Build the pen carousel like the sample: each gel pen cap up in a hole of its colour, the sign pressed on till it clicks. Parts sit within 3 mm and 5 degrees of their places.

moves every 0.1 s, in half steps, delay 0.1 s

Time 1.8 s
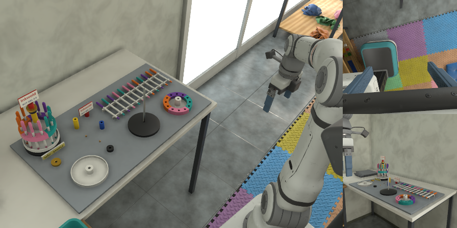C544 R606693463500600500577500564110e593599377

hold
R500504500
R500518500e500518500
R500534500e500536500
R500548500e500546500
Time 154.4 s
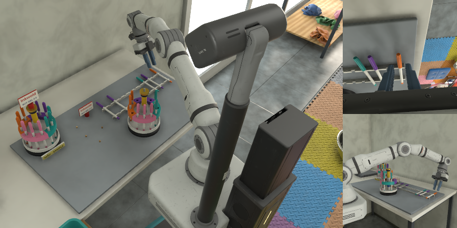C544 R495747580535588470565500576022e512670516

hold
R501516498
R501532498498500499500
R500538500
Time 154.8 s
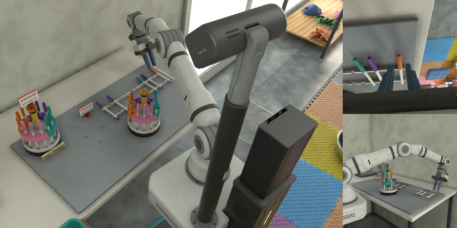C544 R495749580535588470565500576022e512670516

R500530500
R500516500
hold
R500500500
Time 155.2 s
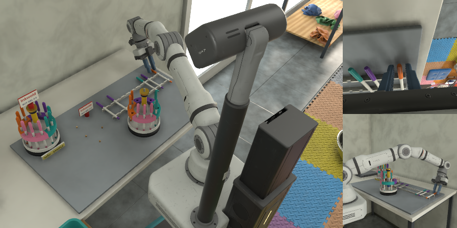C544 R495755580536588469565500576022e511674517

R501498498500500500485
hold
R500500500
hold
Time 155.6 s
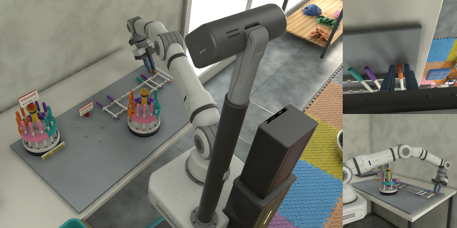C544 R495754580536588469565500576012e511674517

hold
hold
R500500500502500501497
hold
hold
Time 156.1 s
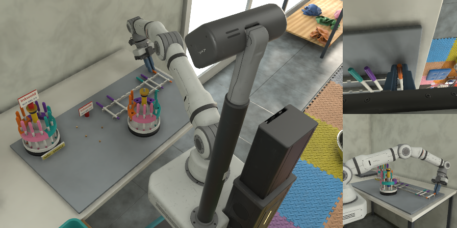C544 R495754580536588470565500576009e511674517

hold
R497470501504504501500
R494440501511508502500
R486418495519512503500
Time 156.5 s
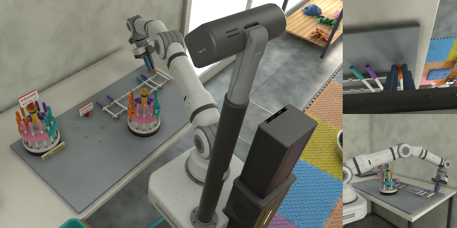C544 R494749580535589472567497574009e512669516

R477416492524514504500
R465414488525516505500
R458418484525516505500
R452422477527516504500
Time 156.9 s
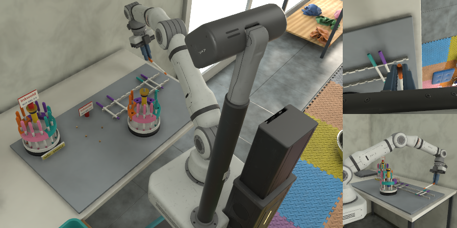C544 R487731578529594485575488565009e512652506

R449426472525516502500
R446430469524516504500
R445434467525516505500
R445436463525516505500
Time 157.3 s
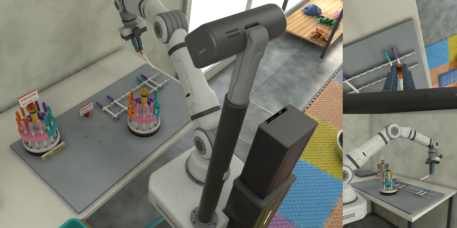C544 R476717572525597499582479552009e511640495

R447436457525516505500
R449440454524518504500
R450442449524518504500
R449444446525516505500
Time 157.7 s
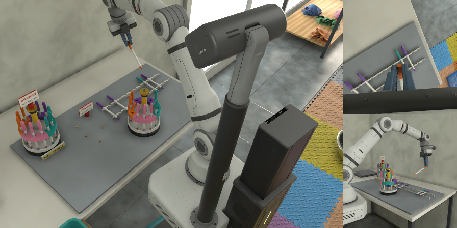C544 R467705564523597512588474539009e510632485

R454446443525516505500
R461448437525516505500
R463450434525516502500
R468452430525516502500
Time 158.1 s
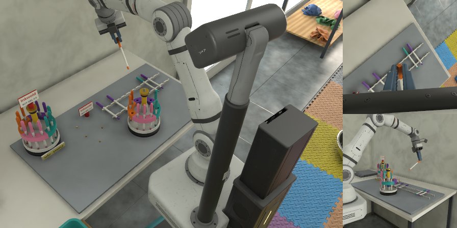C544 R457694551522594527593472524009e510623472

R474454427525518505500
R483458421525518505500
R490462418527516504500
R497468416527516504500
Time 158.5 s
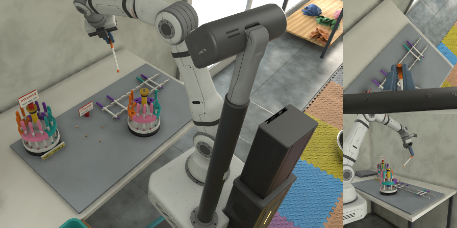C544 R452684533524587544596472505009e514615455

R506470417525518505500
R517474415525518505500
R522480414527518504500
R528488415527518504500
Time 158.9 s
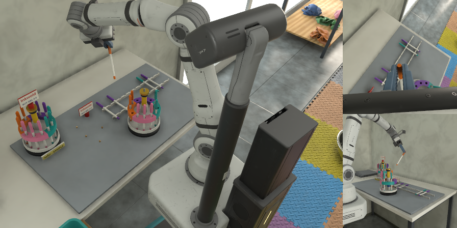C544 R455679515527578557596476488009e522610444

R536494418525518505500
R544500421525518505500
R550506423527518504500
R552516427527518504500
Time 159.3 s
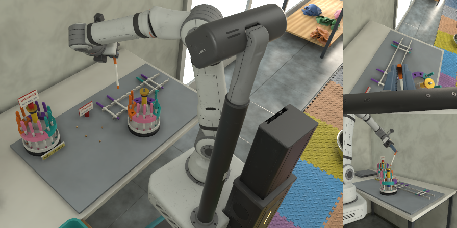C544 R464678498532567567594483472009e530607436

R553524432527518504500
R553536439528520505500
R549548449528520505500
R538560465524518504500
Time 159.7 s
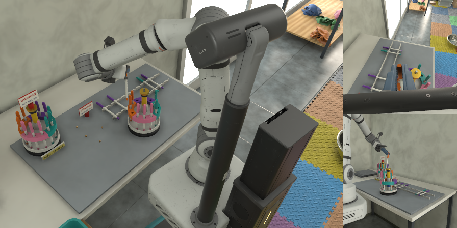C544 R475686486539554575590494457009e532607433

R525564481519514503500
R510550492512508501500
R502528497504504501500
hold
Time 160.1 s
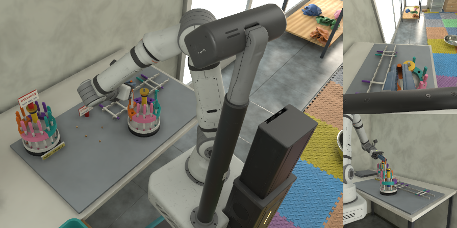C544 R478696483543547577587500451009e524608432

R502502501
hold
R500500500
R500500500
R500506500
R500514500
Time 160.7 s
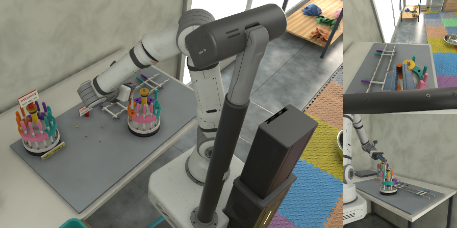C544 R478696483543547577587500451009e524609432

R500520500
R500526500
R500542500
R500558500
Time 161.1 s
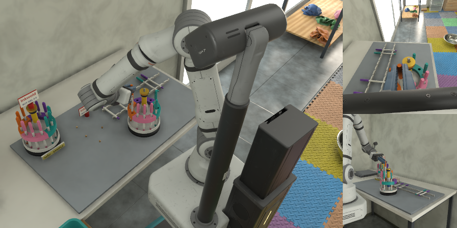C544 R478700483543547577587500451009e522609433

R499566502
R500566500
R501554498
R500536500
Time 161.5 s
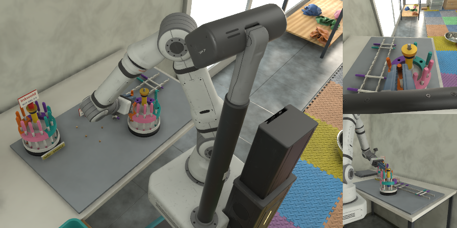C544 R478715483544547577587500451009e510614434

R500516500
hold
hold
hold
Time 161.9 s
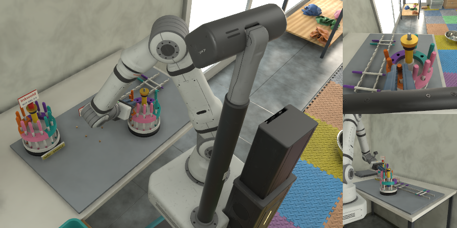C544 R478718483544547577587500451009e508615434

R500500500500500500507
hold
hold
hold
hold
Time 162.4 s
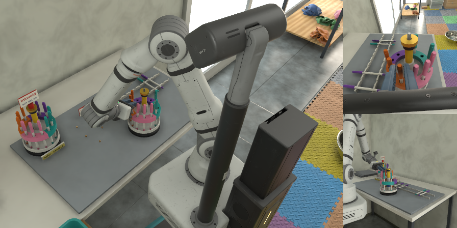C544 R478718483544547577587500451016e508615434

hold
hold
R487486479
R475476462497498501506
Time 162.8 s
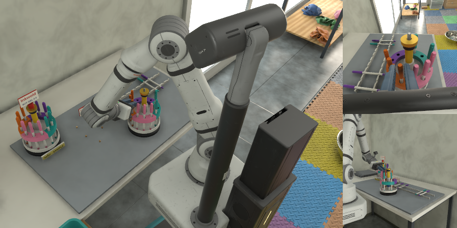C544 R478718483544547577587500451016e508614433

R467476463491494499500
R464488485482488498500
R458502515473482496500
R457512539467480495500
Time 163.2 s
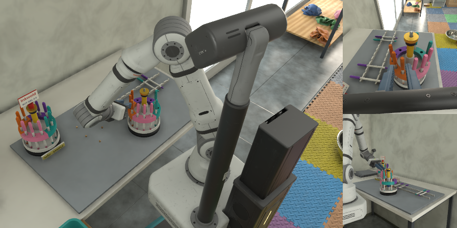C544 R471714477539553575590495456022e511613432

R460520555466480494500
R465524563467478495500
R471526567467478495500
R476526568467478495500
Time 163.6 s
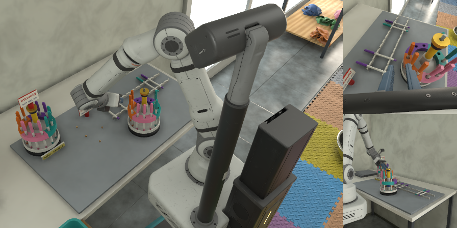C544 R463718489532569565595482473022e511613439

R480528569467478495500
R484528569466478496500
R489526573466478496500
R494528573467478495500
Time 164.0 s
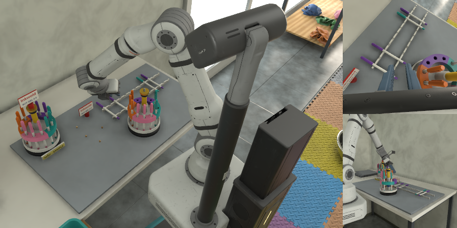C544 R459724503526582551596474493022e510615448

R498528571467476495500
R502528572466476494500
R507528572466478494500
R509528572467478495500
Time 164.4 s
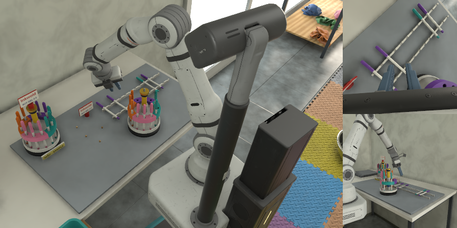C544 R458729517522590536595471513022e508618457

R513528569467478495500
R519526568467478495500
R522526568467478495500
R524526567467478495500
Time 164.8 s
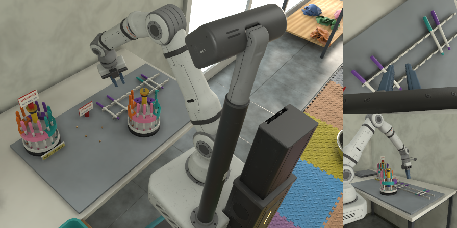C544 R461735532522596517590473534022e506625471

R528526565467478495500
R531524565467478495500
R535522562467478495500
R536522561467478495500
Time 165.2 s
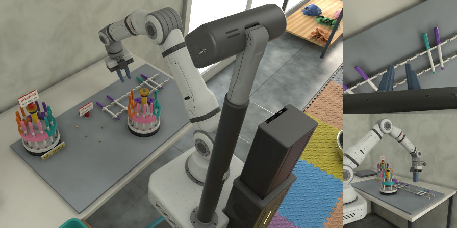C544 R468741547526597495581481555022e504639489

R538522557466478494500
R542520552467478495500
R539516543469480496500
R532510534473482496500
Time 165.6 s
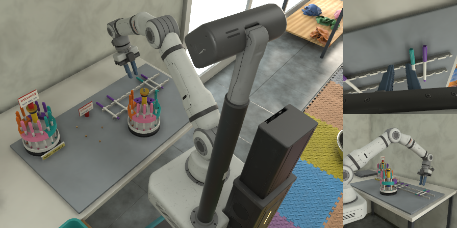C544 R476746559532592477571493570022e504654503

R518506520483488496500
R509502508492494497500
hold
hold
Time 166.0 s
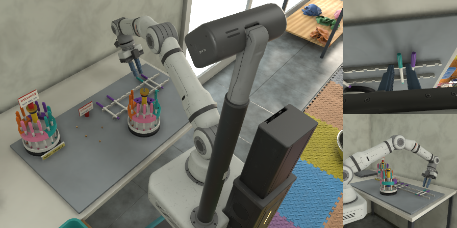C544 R479747562535588469566500576022e504660507

hold
hold
R501516498
R499534497
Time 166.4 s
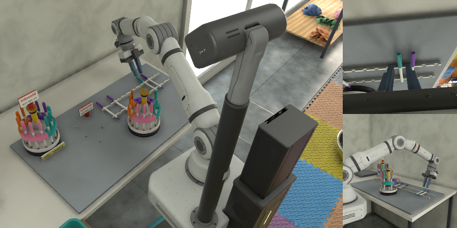C544 R479747562536588469565500576022e504660507

R498538499
R500530500
R500518500
hold
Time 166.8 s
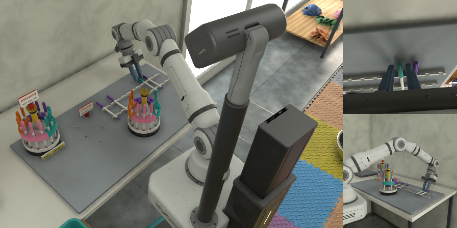C544 R479754562536588469565500576022e503663508

hold
R500498500500500500485
hold
hold
hold
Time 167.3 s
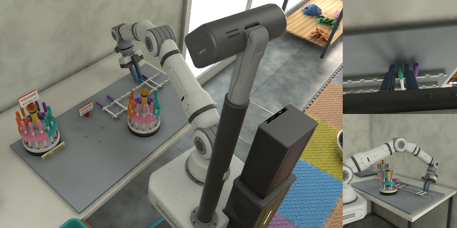C544 R479754562536588469565500576012e503663508

hold
hold
R500500500500500500497
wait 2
R504480498501496506500
R508458496503492514500
R519444489503486524500
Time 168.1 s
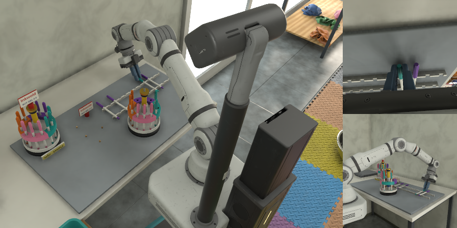C544 R479752562534589470564501577009e505658507

R528448483503482531500
R537450477504480534500
R542448470504480534500
R541448465504480534500
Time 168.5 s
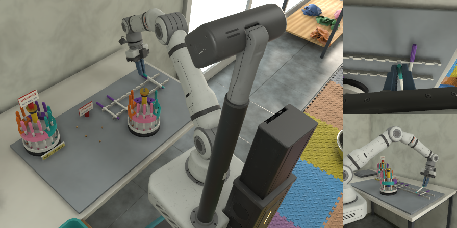C544 R485743559520595475554511583009e513644501

R539448461503480536500
R538448458503480536500
R538448455504480534500
R535448451504480534500
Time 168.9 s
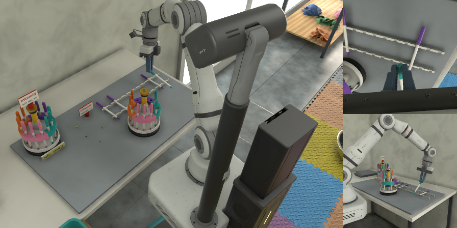C544 R494730550496598479535521591009e529625486

R533448448502480533500
R530448445501480534500
R527448443502480536500
R523448441503478536500
